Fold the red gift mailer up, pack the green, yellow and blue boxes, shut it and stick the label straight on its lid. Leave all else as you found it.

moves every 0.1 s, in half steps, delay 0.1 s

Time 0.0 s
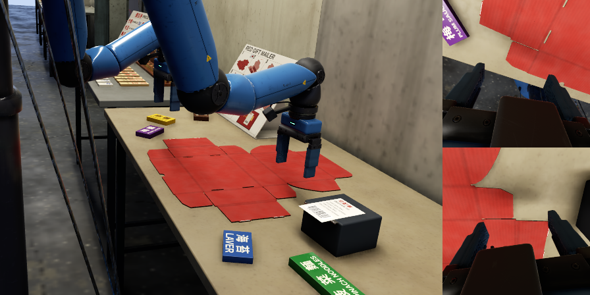C518 R554603528500600500553500415094e496545474 L468588599500600500553500415094e415554544

hold
E500490
E501468
E501445
E501436
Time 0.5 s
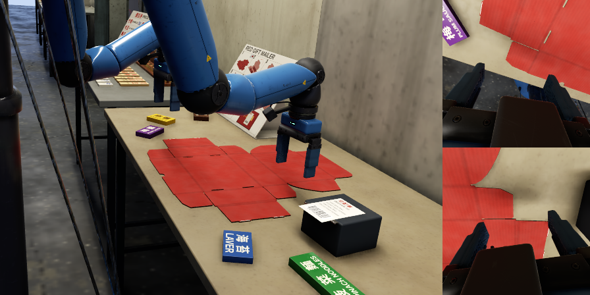C518 R554603528500600500553500415094e496545474 L468588599500600500553500415094e415554544

E501450
hold
hold
hold
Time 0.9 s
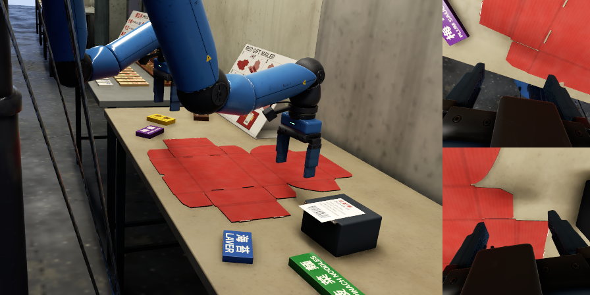C518 R554603528500600500553500415094e496545474 L468588599500600500553500415094e415554544

hold
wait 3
B500504498
B500512494
B500523489
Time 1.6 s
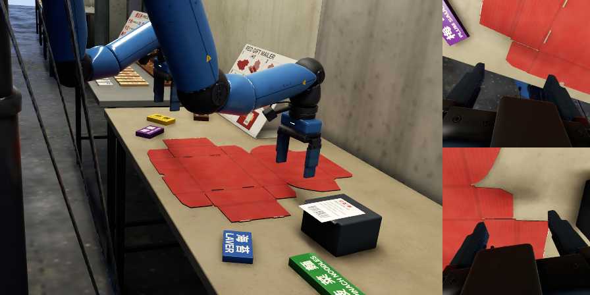C518 R554603528500600500553500415094e496545474 L468588599500600500553500415094e415554544

B500533484
B500542480
B500547477
B501551475
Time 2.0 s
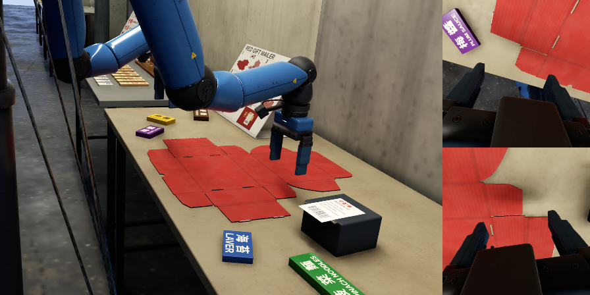C518 R549603534500600500549500413094e488545482 L467587608500600500549500413094e411554556

B501552474
B501550474
B500546476
R501500498 B500540480
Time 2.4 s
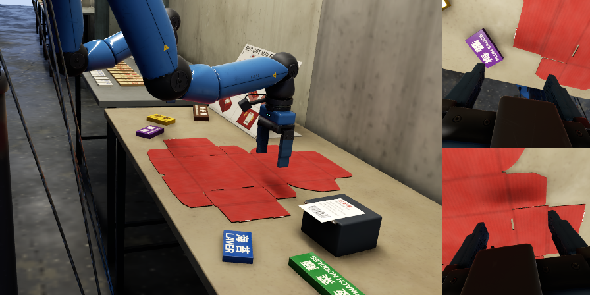C518 R541603544500600500542500409094e476545497 L465588624500600500542500409094e405554576

B500532484
B500523489
B500513494
hold
